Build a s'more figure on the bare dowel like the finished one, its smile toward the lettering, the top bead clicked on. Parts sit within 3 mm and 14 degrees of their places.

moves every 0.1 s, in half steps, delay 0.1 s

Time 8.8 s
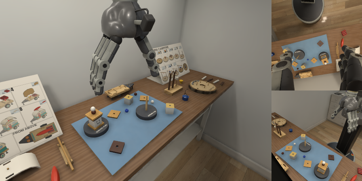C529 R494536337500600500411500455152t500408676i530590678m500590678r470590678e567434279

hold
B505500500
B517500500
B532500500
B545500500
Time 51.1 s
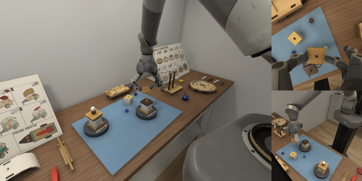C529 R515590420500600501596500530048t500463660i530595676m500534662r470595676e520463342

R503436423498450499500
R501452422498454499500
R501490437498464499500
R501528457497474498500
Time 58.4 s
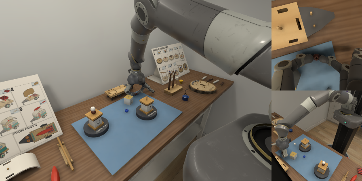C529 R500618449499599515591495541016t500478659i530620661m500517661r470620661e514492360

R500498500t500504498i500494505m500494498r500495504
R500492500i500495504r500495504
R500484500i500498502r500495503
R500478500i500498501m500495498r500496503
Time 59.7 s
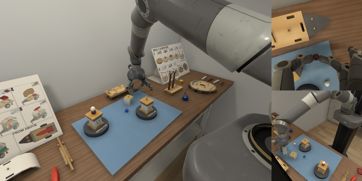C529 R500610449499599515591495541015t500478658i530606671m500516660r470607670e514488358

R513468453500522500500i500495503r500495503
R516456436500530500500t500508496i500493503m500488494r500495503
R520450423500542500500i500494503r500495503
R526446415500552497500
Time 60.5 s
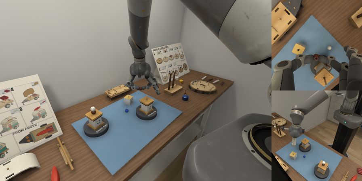C529 R508592421507599514599495486013t500479658i530596676m500515660r470600675e508465331

R525460412500548497500
R524476421497538498500
R516500446497524498500
R507522476500512497500
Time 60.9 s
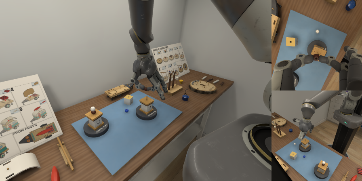C529 R514583402511599511587495452013t500479658i530595676m500515660r470599675e507457314

R501526496
R500514500498500499500
hold
hold
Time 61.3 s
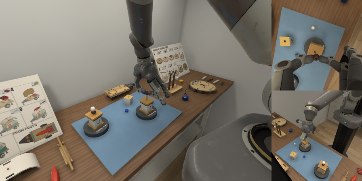C529 R515587399513599510585494447013t500479658i530595676m500515660r470599675e505459313

hold
R498502503
R499504504
R499506504
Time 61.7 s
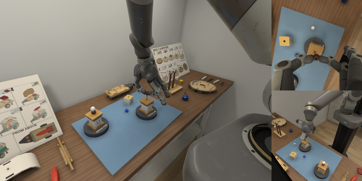C529 R515587399513599510585494447013t500479658i530595676m500515660r470599675e505459313

R500508503
R500510500
R500510500
R500510500
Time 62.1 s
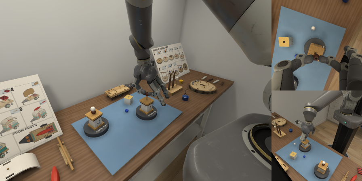C529 R515589399513599510585494447013t500479658i530595676m500515660r470599675e504460314

R500510500
R500510500
R500510500
R500510500
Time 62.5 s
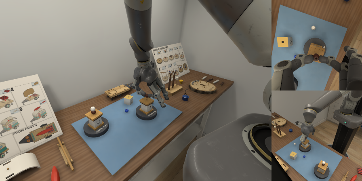C529 R515591399513599510585494447013t500479658i530595676m500515660r470599675e503461315

R500510500
R500510500
R500510500
R500510500
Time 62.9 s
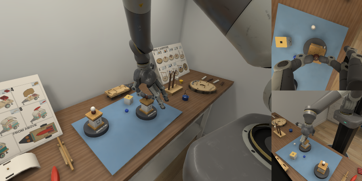C529 R515594399513599510585494447013t500479658i530595676m500515660r470599675e503463316

R500508500
R500506500t500504498m500494497
Rt500499500m500499500
Rt500498500m500501500
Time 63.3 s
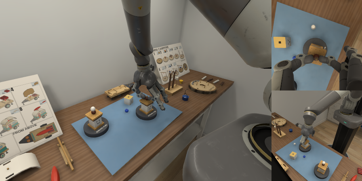C529 R515596399513599510585494447013t500479658i530595676m500516660r470599675e502464317

Rt500497500m500503500
Rt500496500m500504500
Rt500494500i500508496m500508500r500507496
Rt500496500i500518490r500514491
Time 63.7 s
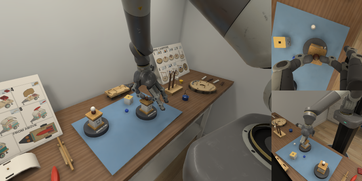C529 R515596399513599510585494447019t500476658i530595676m500518660r470599675e502464317

Rt500498500i500520488m500504500r500515490
Ri500518488r500515490
Rt500501500i500513490r500513490
Ri500509493r500510492
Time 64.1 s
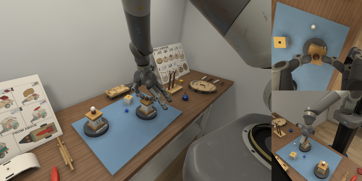C529 R515596399513599510585494447029t500472658i530615665m500524660r470614665e502464317

Ri500506495
Rr500503497
hold
hold
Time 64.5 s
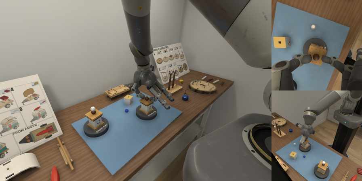C529 R515596399513599510585494447028t500473658i530624658m500524660r470624658e502464317

R500476500t500497500m500503500
R504460505499500502500
R517478534495500507500
R536512570493500510500
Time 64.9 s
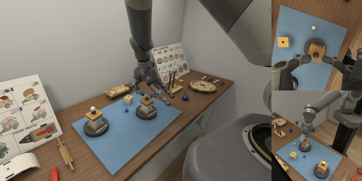C529 R515590400512599509585495447032t500471658i530624657m500527660r470624657e504461316

R544540590490500510500
R542554586489500512500
R536560570492500511500
R528560554495500511500
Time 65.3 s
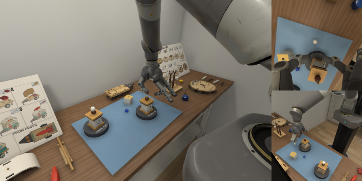C529 R524600418504600502585497448033t500471658i530624657m500527660r470624657e510468337

R515552530
R506540509
R500522500500500503500
hold
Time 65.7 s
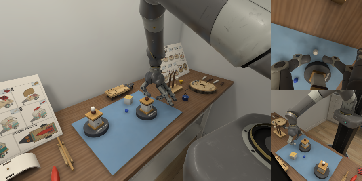C529 R527610424501600500585499448034t500471658i530624657m500527660r470624657e513477349

hold
hold
R499508502
R500516503
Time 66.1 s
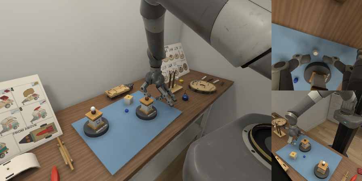C529 R527610424500600500585500448034t500471658i530624657m500527660r470624657e514477350

R502522501
R500524500
R497524500
R499522502t500501500m500499500
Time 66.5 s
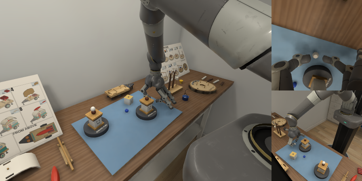C529 R527615424500600500585500448034t500471658i530624657m500527660r470624657e513480352

R500516500
R501510498
hold
hold
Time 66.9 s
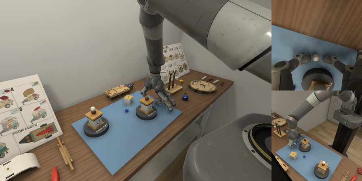C529 R527618424500600500585500448032t500471658i530624657m500526660r470624657e513482353

hold
Rt500505500m500495500
hold
Rm500495500
Rt500503500m500495500
Rt500503500m500495500
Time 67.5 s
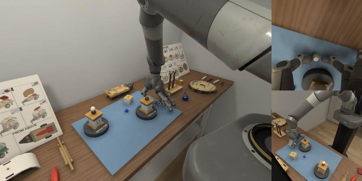C529 R527618424500600500585500448025t500475658i530624657m500523660r470624657e513482353

Rt500503500m500495500
Rt500503500m500494500
Rt500499499m500499499
Rt500501499i500498501m500497498r500498502
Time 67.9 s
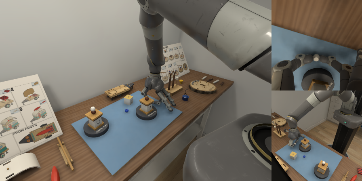C529 R527618424500600500585500448017t500478658i530624657m500517661r470624657e513482353

Rt500502498i500493506m500495497r500494505
R499498502i500493506m500496498r500493506
R500492500t500503499i500492506m500495498r500492506
R500484500t500503499i500492506r500492506
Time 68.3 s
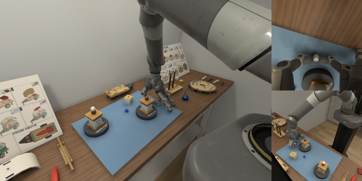C529 R527618424500600500585500448016t500477658i530620661m500516660r470620661e513482353

R500478500i500492506r500492506
R500474500i500492505r500492505
R500470500t500503499i500492505r500492505
R500474500i500493504r500492505
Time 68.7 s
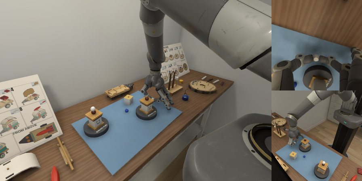C529 R527614424500600500585500448015t500478658i530610668m500516660r470611667e513479351

Ri500493504r500493504
R501498498i500494503r500494504
hold
hold
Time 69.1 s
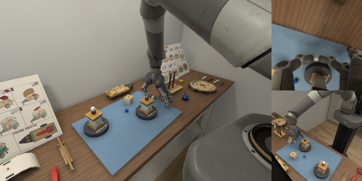C529 R527610424500600500585500448015t500478658i530602673m500516660r470602673e514477350

R495486489t500505498i500501500m500492497r500499500
R489470478t500507497i500499501m500489495r500499500
R485454465i500497502r500498501
R480444456t500508496i500495502m500488494r500496502
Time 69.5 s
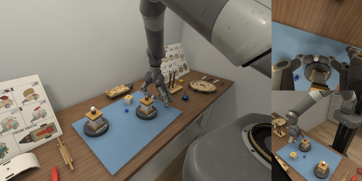C529 R526607422500600500585500448014t500478658i530601673m500516660r470600674e513475347

R475436448
R474430443i500497501r500496501
R474430440t500507497r500498501
R473438442
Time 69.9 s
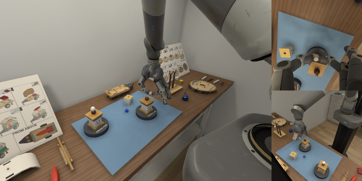C529 R521594411499600500585501448013t500479657i530596676m500515660r470596676e513463334

R475460448
R480486459
R489510478
R498520496
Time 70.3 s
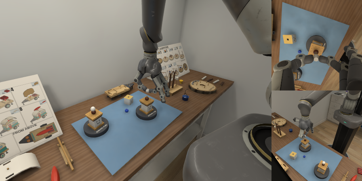C529 R515585399499600500585501448013t500479657i530596676m500515660r470595676e515454322

R502516501
hold
hold
hold
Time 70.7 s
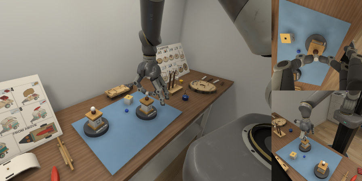C529 R515588399500600500585500448013t500479657i530596676m500515660r470595676e514456322

hold
R499504502
R498508503
R498508503
R499506502
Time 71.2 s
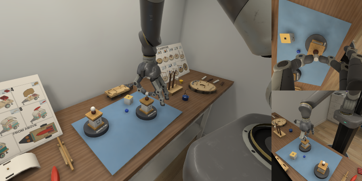C529 R515588399500600500585500448013t500479657i530596676m500515660r470595676e513456323

R500506500
R500508500
R500508500
R500508500
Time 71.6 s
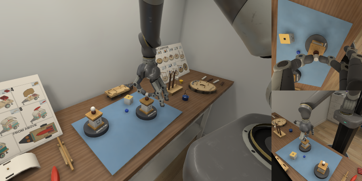C529 R515590399500600500585500448013t500479657i530596676m500515660r470595676e513457324

hold
hold
hold
R500502500t500511494i500502499m500482490r500502499
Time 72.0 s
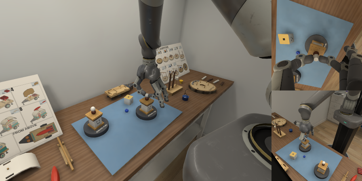C529 R515591399500600500585500448013t500479657i530596676m500515660r470595676e512458324

R500508500t500516492i500501500m500476485
R500514500t500516491m500475484r500501499
R500516500t500516492i500499501m500475485r500499500
R500518500i500498501
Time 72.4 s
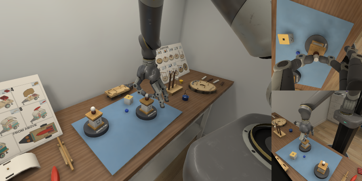C529 R515592399500600500585500448012t500479657i530597675m500515659r470597676e512458325

R498518499
R500520497
R500522497
hold
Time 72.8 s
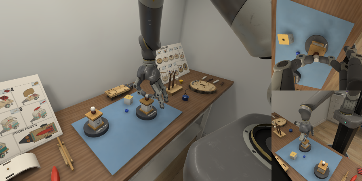C529 R515592399499600500585501448012t500480656i530595676m500515658r470595676e512458325

R501522498
hold
R501522498
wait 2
R500504500t500512496i500499500m500479490r500499501
R501504498t500510497m500482493
R501502498t500508497m500484493
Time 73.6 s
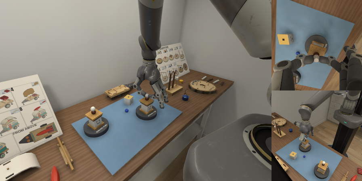C529 R515592399500600500585500448012t500480656i530595676m500516658r470595676e512458325

R501496498t500507498m500486495
R501494498m500488495
R501494498t500507497m500489495
R498494499t500507497
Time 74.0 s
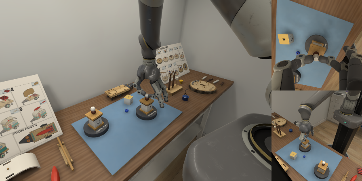C529 R515591399500600500585500448013t500479658i530594676m500515660r470594677e512458324

Rt500506497m500490495
Rm500491495
R500498500
Rt500504498m500493497
Rt500501499m500497499
Rt500499500m500501500
Rt500498500m500502500
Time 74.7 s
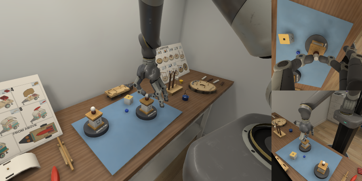C529 R515591399500600500585500448013t500479658i530594676m500515661r470594677e512457324

Rt500496500m500503499
Rt500495500m500504499
Rt500495500i500514493m500507499r500515492
Rt500498500i500517491m500505500r500520488
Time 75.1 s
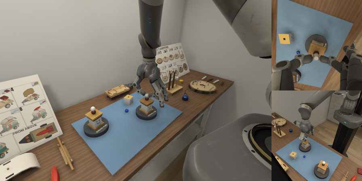C529 R515590399500600500585500448021t500475658i530594676m500519660r470594677e512457324

Ri500517491r500521487
Ri500516489r500516489
R500498500t500497500i500514489m500504500r500512491
R500488500t500489501i500511491m500512501r500508493
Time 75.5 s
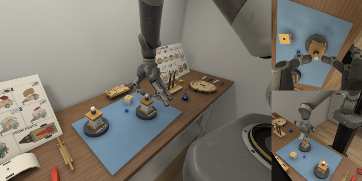C529 R515590399500600500585500448026t500474658i530615665m500523660r470618663e512457324

R502474501t500486507i500507494m500517509
R504456505t500486509
R508442513r500502499
R518434530
